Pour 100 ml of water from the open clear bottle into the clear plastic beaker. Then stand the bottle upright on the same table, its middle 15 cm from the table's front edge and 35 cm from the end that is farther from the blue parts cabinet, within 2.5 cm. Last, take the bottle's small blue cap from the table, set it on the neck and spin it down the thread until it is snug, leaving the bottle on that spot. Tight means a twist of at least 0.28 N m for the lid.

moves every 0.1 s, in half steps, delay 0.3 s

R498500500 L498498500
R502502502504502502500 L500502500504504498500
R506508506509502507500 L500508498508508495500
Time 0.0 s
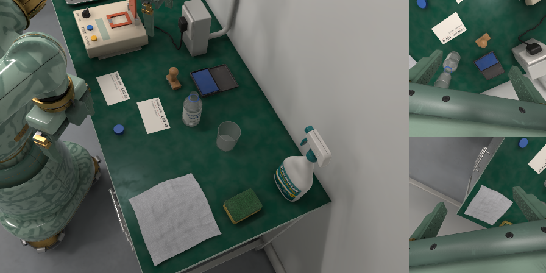C560 R447655332500600500536501593110e401607277 L485659428501600501536499593110e448627485

R515516509517506513500 L504516494516516493500
R523526514528510520500 L505524492525526490500
R533534518538514525500 L507532489533536487500
R542540521544518529500 L507538487539544487500e523484464
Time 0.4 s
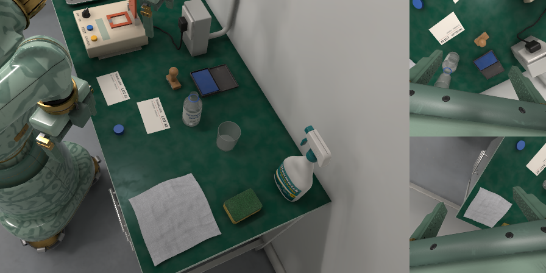C560 R448656333495600506538496593110e404610276 L486660427504600507542492591110e449627483

R548540522546522529500 L509540485541548487500e525482458
R550538522546526529500 L509536485541548487500e525482454
R554538520548528526500 L509536485541550489500e527490454
R560536520548532524500 L509536483542550493500e530500452
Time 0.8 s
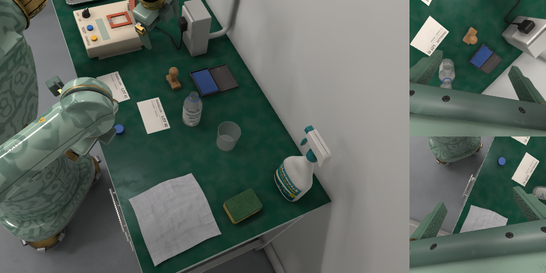C560 R457664338478590537552479583110e411625275 L488668425518594530564465568110e454624476

R563536515544536525500 L511534483542550495500e529502454
R567536513542538523500 L511534483542552495500e525500454
R571536509542540521500 L511534481540552495500
R573538505540544521500 L508534479540552497500
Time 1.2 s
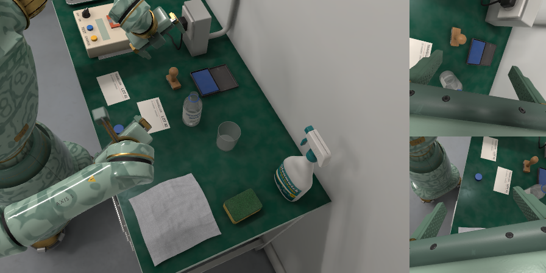C560 R468671341474571566571467563110e416638275 L490675421536582546578447533110e459623469

R576540500536546521500 L508534479540552497500
R580542496534548520500 L508534477540552497500e524540468
R579544490532550520500 L508532477540550497500e524550474
R581548486530552520500 L510534475540552497500e521554480
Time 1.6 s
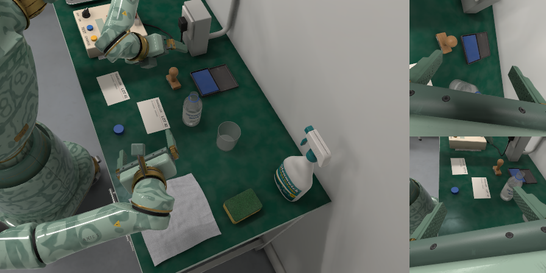C560 R483680343488544589590467528110e418655278 L492682417557565551580442484110e464624459

R583554480526554520500 L510536473540552497500e517558489
R580554476523556518500 L510534473540552497500
R572552474519552519500 L508534471538552495500
R564548473517546517500 L508538467538554495500e496606532
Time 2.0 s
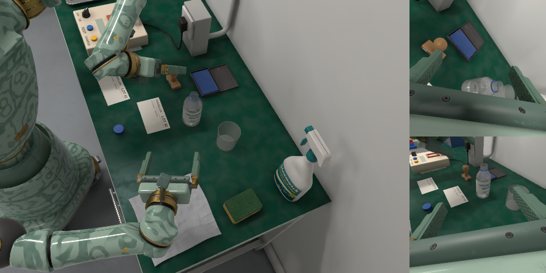C560 R500690340517524596597480488110e419669282 L495690411576549542564452440110e469634453

R550538478513536511500 L508540467538554493500e487600541
R533526485509526507500 L508538467537556489500e488550529
R517510491504514504500 L506534467531552490500
R506502496500506502500 L504532470527546492500e498490506
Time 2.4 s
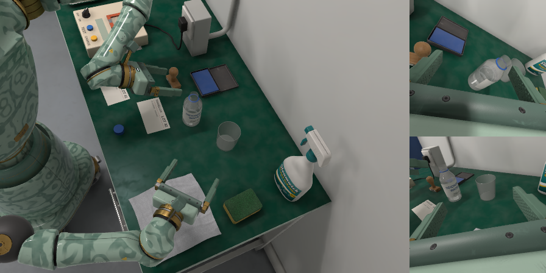C560 R515702334549514586587498451110e417680287 L497699404591536520530476408110e470656457

L502526478521536492500e498494506
L501518486516526495500e498496506
L501508490508516497500e498496504
L500502496
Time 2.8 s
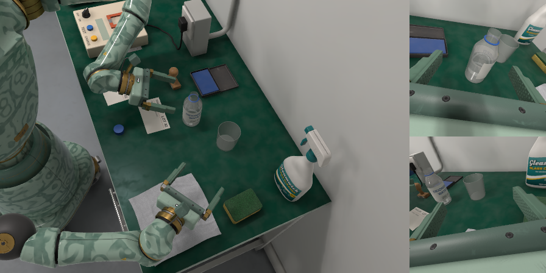C560 R518703333554514583584500445110e417681287 L498705399596528499500495400110e469656459

hold
hold
hold
hold
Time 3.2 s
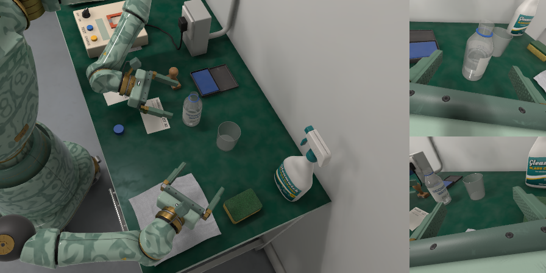C560 R518703333554514583584500445110e417682287 L498707397596526491491500400110e469656460

hold
R498498502
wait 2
L500500500500500500460
L506502498500500500460
L516508495500500498463e500508500
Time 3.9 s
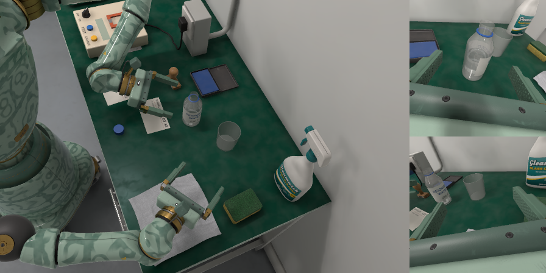C560 R518703333554514583584500445110e417682287 L498707397596526491491500400110e469656460

L528516494e498514500
L540522493e498516500
L545526491e496520502
L549526488e496522502
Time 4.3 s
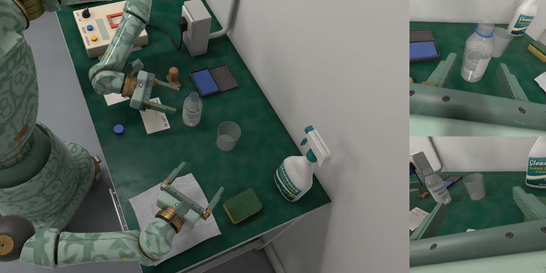C560 R518703333554514583584500445110e417682287 L500708396596526491491500400068e469656459

L548524492e500512498
L544520495e503504492
R500498500 L536514495e502504496
L530510496e498510502
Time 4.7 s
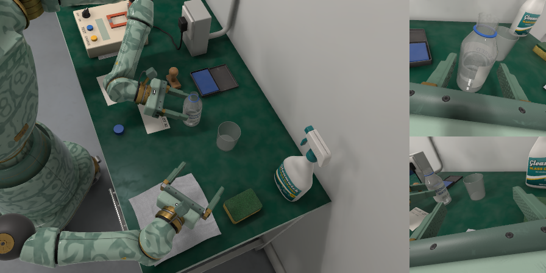C560 R518703333554514583584500445110e417681287 L510714395596526492491500400068e468661459

L520506498e498510502
R498498500 L512504499
hold
L502498500
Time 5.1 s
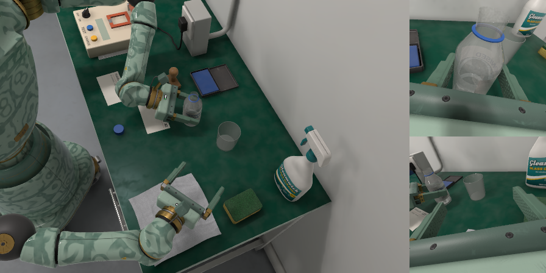C560 R518703333554514583584500445110e417681287 L518717394596526492491500400068e468663458

hold
hold
hold
hold
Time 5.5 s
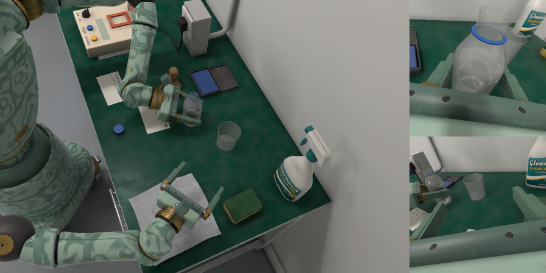C560 R518703333554514583584500445110e417681287 L519717394596526491491500400068e469663458

L498498500
L496498500
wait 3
L500498500500500500497
L500498500500500500497
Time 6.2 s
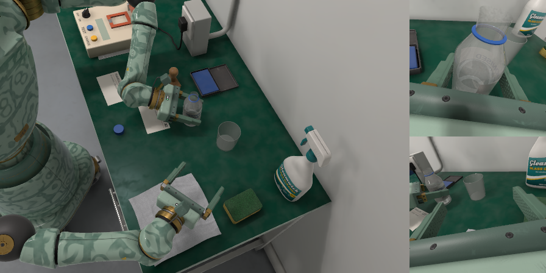C560 R518703333554514583584500445110e417681287 L519717394596526491491500400068e469663458

L498498500500500500497
hold
L498498500500500500497
hold
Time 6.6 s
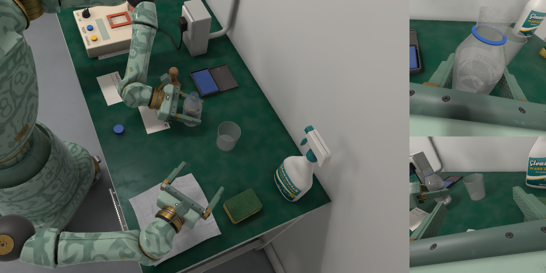C560 R518703333554514583584500445110e417681287 L519717394596526491491500400062e469663458

L500500500500500500497
hold
L500500500500500500497
hold
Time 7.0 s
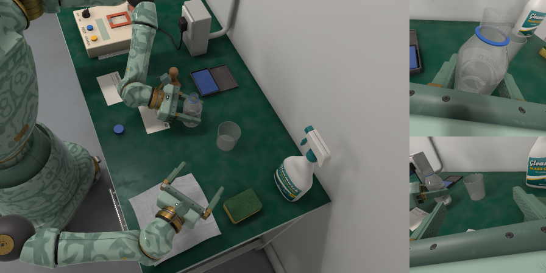C560 R518703333554514583584500445110e417681287 L519717394596526491491500400057e469663458

L500500500500500500497
L500500500500500500497
L500500500500500500497
L500500500500500500497
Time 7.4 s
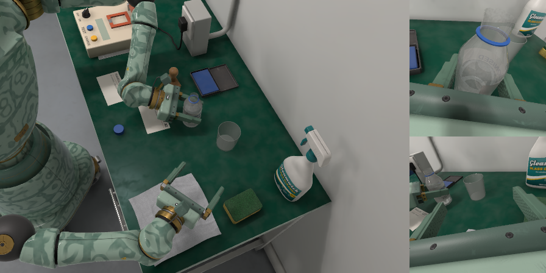C560 R518703333554514583584500445110e417681287 L519717394596526491491500400057e469663458

L500500500500500500497
L500498500500500500497
L500492500500500500497
L498484500500500500497
L498474500500500500497
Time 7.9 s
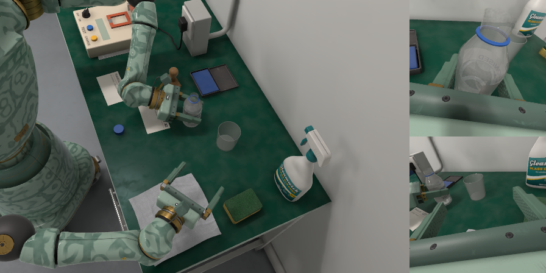C560 R518703333554514583584500445110e417681287 L519717394596526491491500400057e469663458

L498468502500500500497
L500466502500500498497
L500470500500500498497
L500478498500500500497
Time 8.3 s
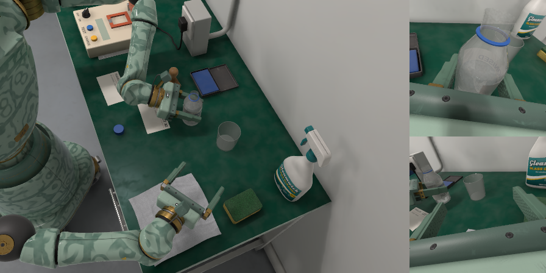C560 R518703333554514583584500445110e417681287 L519714394596527491491500400057e468661459

L498486500500500500497
L498494500500500500497
L498498500500500500497
L500498500500500500497
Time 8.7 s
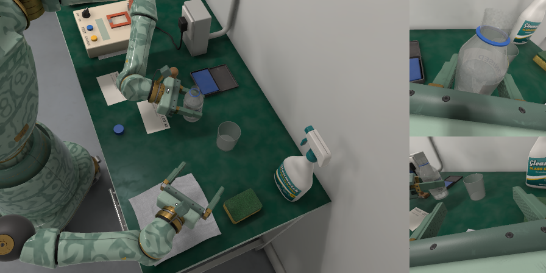C560 R518703333554514583584500445110e417681287 L519708394596526491491500400057e468659461

L498498500500500500497
L500498502502498500497
L502500502504498500497
L506500502508494501500
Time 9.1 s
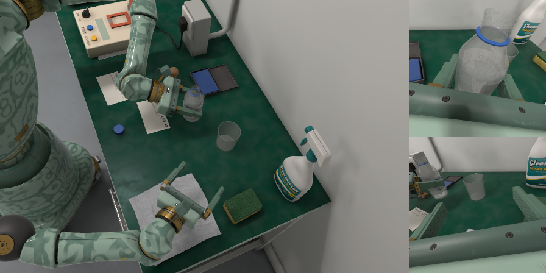C560 R518703333554514583584500445110e417681287 L519708394596526491491500400057e468659461

L510502503514492503500
L514502505520488502500
L519502507524484504500e513496463
L523504508528482504500
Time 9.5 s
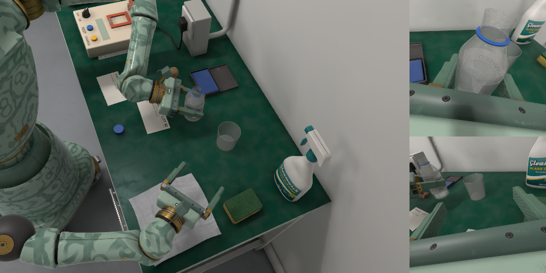C560 R518703333554514583584500445110e417681287 L521709394596528497495506400057e469659459

L525502508530482504500
L523504508533482506500
L523502508533480506500
L523502508530480504500
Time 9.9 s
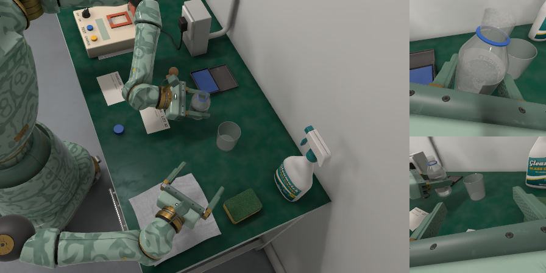C560 R518703333554514583584500445110e417681287 L526710396595529514507526404057e471659451

L523502508530482504500
L523500508531482506500
L523500506531482506500
L521498506533482506500
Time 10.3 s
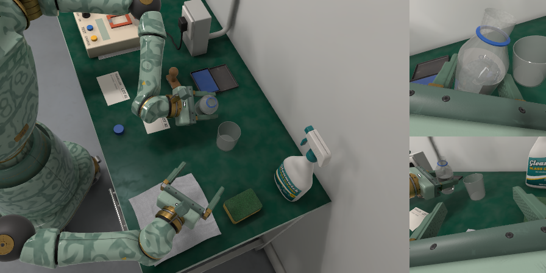C560 R518703333554514583584500445110e417681287 L531711398590527534518548414057e473661441

L517498507533486506500
L510496505531490508500
L506494504531492510500
L504492502531494510500
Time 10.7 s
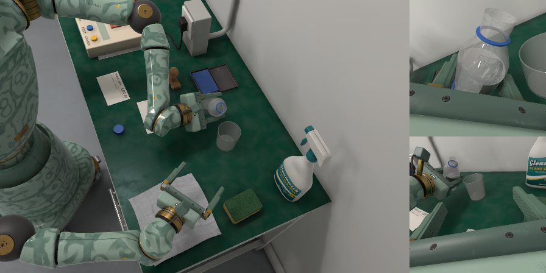C560 R518703333554514583584500445110e417681287 L535711399583521551526567431057e473664431

L502490500529498510500
L500490500527500512500
L500488500527502512500e499492486
L500490500525502510500e499492486
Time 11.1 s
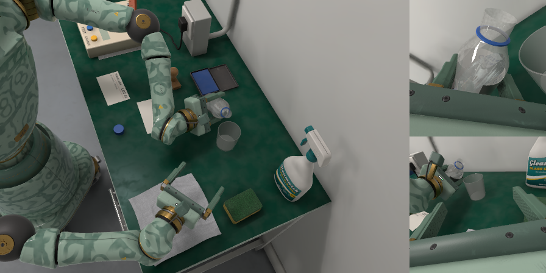C560 R518703333554514583584500445110e417681287 L537710399579514559523583449057e473665426

L500490500521500508500
L498492500519500509500
L498490500517500507500
L498492498514500505500
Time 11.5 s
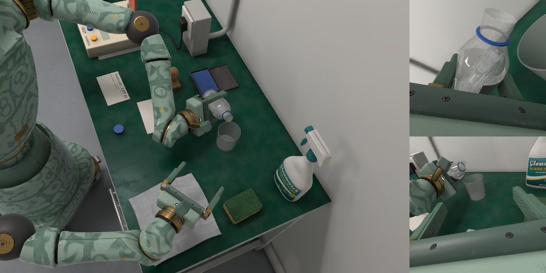C560 R518703333554514583584500445110e417681287 L537709399579510561516592463057e472664423

L500494498512500505500
L500494500510500505500
L498494500508500503500
L498494500508500503497
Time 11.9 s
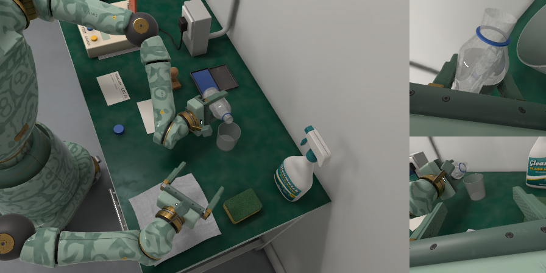C560 R518703333554514583584500445110e417681287 L537707399578507562512596474057e472664422

L498494500508500503497
L500494500508500503497
L498494500508500503497
L498494500508500503497
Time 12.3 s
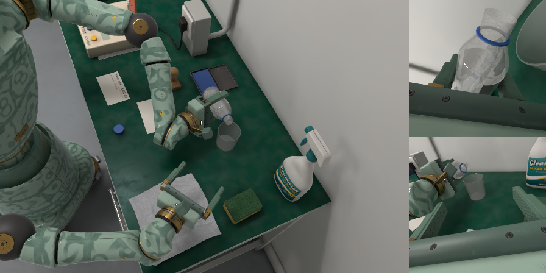C560 R518703333554514583584500445110e417681287 L537707399578506562509598481057e472664421

L498494500508500503497
L500494500508500503497
L500494500508500503497
L500494500508500503497
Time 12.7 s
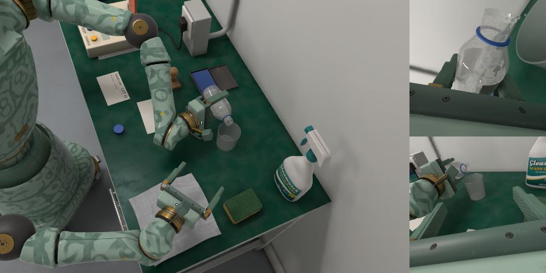C560 R518703333554514583584500445110e417681287 L537706399578504563506599487057e472664420

L498494500508500503497
L498494500508500503497
L498494500508502503497
L500494498508502503497
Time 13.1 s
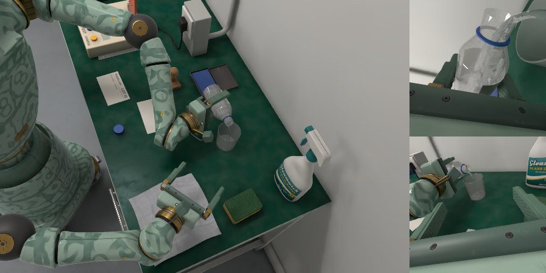C560 R518703333554514583584500445110e417681287 L537705399578502563503600493057e472664420

L500494498508500503497
L500494500508500503497
L498494500508500503497
L498494500506500504497
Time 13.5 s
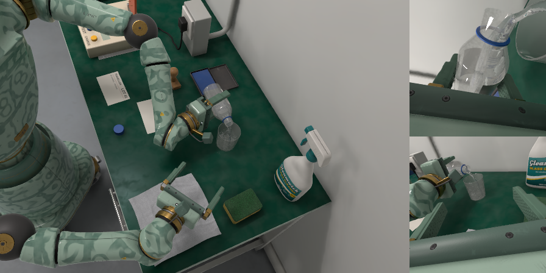C560 R518703333554514583584500445110e417681287 L537704398578500562500600499057e472663420

L498494498506500502497
L500496498504500502497
L500496500504500502497
L498496500502500502497
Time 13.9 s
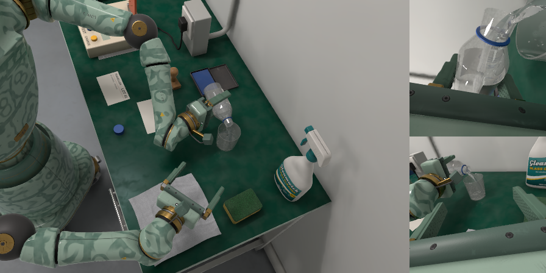C560 R518703333554514583584500445110e417681287 L537703398578499563498600504057e472663419

L498498500500500500497
L498498500500500500497
L498498500500500500497
L498498502500500500497
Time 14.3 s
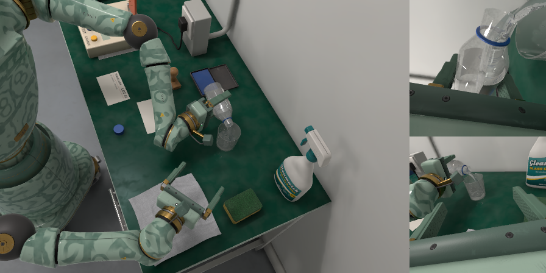C560 R518703333554514583584500445110e417681287 L537703398578498563497600507057e472663419

L500498502500500500497
L500498500500500500497
L498498500500500500497
L498498500500500500497
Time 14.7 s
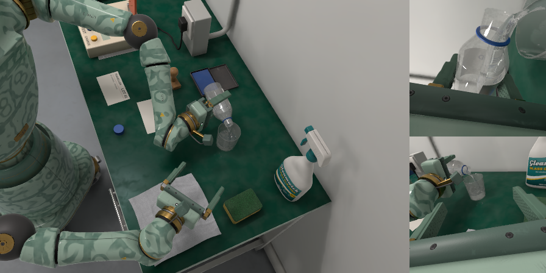C560 R518703333554514583584500445110e417681287 L537703398578498563497600507057e472663419

L498498500500500498497
L498498500500500498497
L498498500500500500497
L498498500500500500497
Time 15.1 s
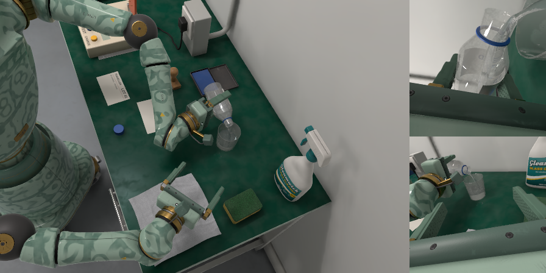C560 R518703333554514583584500445110e417681287 L537703398578498563497600507057e472663419

L500498500500500500497
L500498500500500500497
L498498500500500500497
L498498500500500500497
